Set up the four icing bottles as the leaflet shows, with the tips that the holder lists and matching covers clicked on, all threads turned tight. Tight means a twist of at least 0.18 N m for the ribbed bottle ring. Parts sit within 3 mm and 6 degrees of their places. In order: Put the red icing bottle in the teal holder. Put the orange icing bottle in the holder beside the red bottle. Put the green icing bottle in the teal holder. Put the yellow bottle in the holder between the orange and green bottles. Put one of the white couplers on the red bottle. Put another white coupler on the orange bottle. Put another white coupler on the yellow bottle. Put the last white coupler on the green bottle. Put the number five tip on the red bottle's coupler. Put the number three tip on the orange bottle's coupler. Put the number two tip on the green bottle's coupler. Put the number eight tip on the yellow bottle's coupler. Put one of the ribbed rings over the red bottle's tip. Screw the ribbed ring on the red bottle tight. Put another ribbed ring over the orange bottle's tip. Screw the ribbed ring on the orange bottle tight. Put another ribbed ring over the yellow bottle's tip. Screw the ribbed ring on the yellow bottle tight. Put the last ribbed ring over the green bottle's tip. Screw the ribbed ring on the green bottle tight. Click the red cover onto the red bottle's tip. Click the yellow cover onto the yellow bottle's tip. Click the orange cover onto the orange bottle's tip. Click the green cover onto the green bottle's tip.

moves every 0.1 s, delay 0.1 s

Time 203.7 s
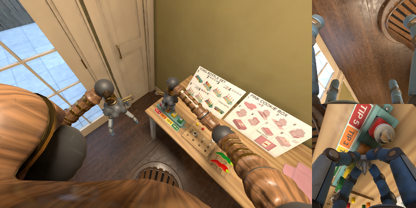C556 R529711381500600500587500549027t500476679i524496678m504524679r476503679e590649296 L445670333500600499596500472195t500610679i610500679m500390679r390500679e365638280

hold
hold
hold
R501499499500508500500i488510494m491485492r514493493
R501499499500516500500
R501499499500518500500i488510494r515492492
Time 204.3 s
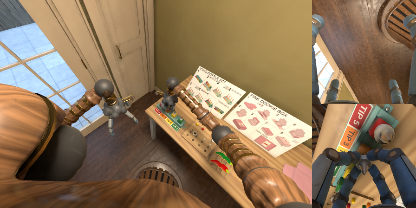C556 R529711381500600499589500545027t500476679i524499679m502523679r476502679e590649296 L445670333500600499596500472195t500610679i610500679m500390679r390500679e365638280

R501499499501517500500
R502499499501511500500m493487494r514492493
hold
R501499499
hold
Rt500508496i490504495m496491495r510496495
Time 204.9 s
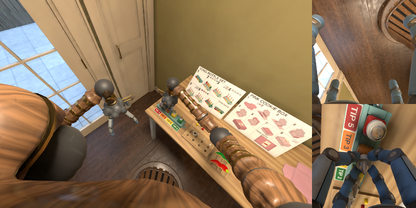C556 R529711381500600500596500528027t500476679i524499679m501523679r477501679e588651294 L445670333500600499596500472195t500610679i610500679m500390679r390500679e365638280

R501499499500502500500t500503499i497502499m498497499r503498499
Rt500499500i501500500m500501500r499500500
Rt500499500i501501500
Rt500498500i502501500m499502500r498499500
Rt500498500i502501500m499502500r498499500
R501498499t500496500i504501500m500504500r496499500
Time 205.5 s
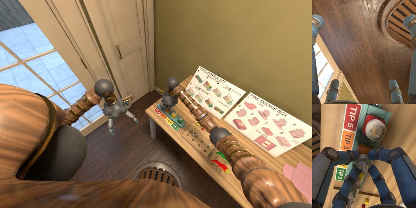C556 R529711381500600500596500526032t500473680i526499679m501525679r475502679e587651294 L445670333500600499596500472195t500610679i610500679m500390679r390500679e365638280

R501495499i503500500m500503500
R500490498t500499500m500503500e503494506
R500481498t500500499
R502474498500499500500t500501499i500501500
R506473493500498500500m499501500r500499500
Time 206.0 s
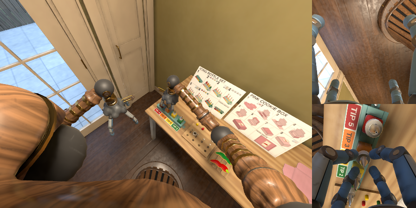C556 R529705381500600500596500526038t500470679i529499679m501528679r471501679e589650295 L445670333500600499596500472195t500610679i610500679m500390679r390500679e365638280

R511475487500495500500
R520482479499485500500
R528490472499475500500e527504483
R533495467500467500500e534505477
R536497464499462499500e536504474
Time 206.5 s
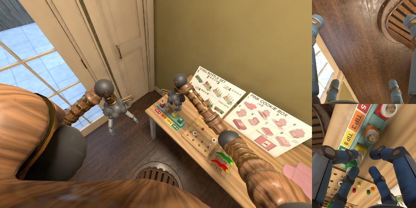C556 R539695371500600501585500553039t500471679i529500679m500529679r471500679e598651290 L445670333500600499596500472195t500610679i610500679m500390679r390500679e365638280

R537498463499460499500e537501473
R536498463499459500500e538497472
R535499464498460500500e538494472
R535502466498461499500e538491473
R533511467499461499500e537489471
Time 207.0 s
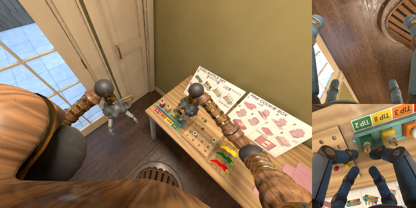C556 R559694351500600501524499597039t500471679i529500679m500529679r471500679e619652273 L445670333500600499596500472195t500610679i610500679m500390679r390500679e365638280

R531521469499461500500e537487470
R529529471498461500500e534484472
R527534474498461499500e532482476
R524535476499465500500e528482478
R522534477499471500500
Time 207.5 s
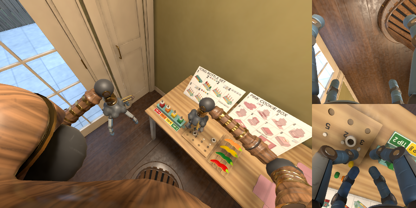C556 R574708336500600501451500587039t500471679i529500679m500529679r471500679e638645256 L445670334500600499596500472195t500610679i610500679m500390679r390500679e364638280

R517529482500482500500
R512525488500493500500
R506518493500498500500
R502511497
R500504499
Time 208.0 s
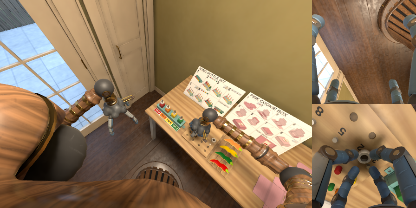C556 R581723329500600501432500573039t500471679i529500679m500529679r471500679e645641247 L445670334500600499596500472195t500610679i610500679m500390679r390500679e364638280

hold
hold
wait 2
R500502499
R500505499
R500509500
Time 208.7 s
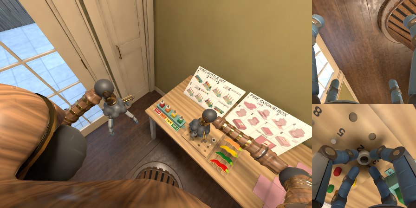C556 R581724329500600501432500573039t500471679i529500679m500529679r471500679e645642247 L445670334500600499596500472195t500610679i610500679m500390679r390500679e364638280

R500511500499500500500
R500509500
R500505499
R500502499
hold
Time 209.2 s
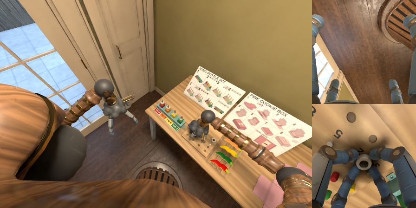C556 R581729329500600499432501573039t500471679i529500679m500529679r471500679e643643248 L445670334500600499596500472195t500610679i610500679m500390679r390500679e364638280

hold
Rt500503500i496500500m500496500r503500500
Rt500505500i494500500m500494500r505500500
Rt500505500r505500500
Rt500505500i494500500m500494500r506500500
R500500499500501500500t500501500i498500499m500498499r502500499
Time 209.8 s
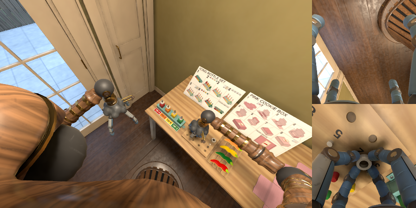C556 R581729330500600500432500573030t500475679i525500680m500525680r475500679e643643248 L445670334500600499596500472195t500610679i610500679m500390679r390500679e364638280

R500499499t500504498i493500497m500493497r506500497
R500496499t500507496i489500494m500489494r510500494
R500491500501499500500t500508495i487500493m500487493r513500493
R497483502501498500500r512500494
R494475505500496500500
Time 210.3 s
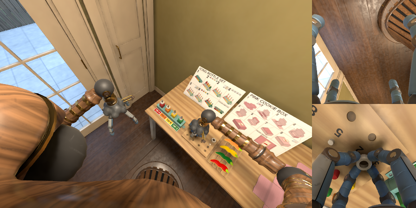C556 R581726330500600500432500573028t500476678i524500679m500523679r476500679e644643248 L445670334500600499596500472195t500610679i610500679m500390679r390500679e364638280

R489470509499483500500
R485468513500468500500
R484469515500458500500
R485471514499453500500
R485472514499451501500
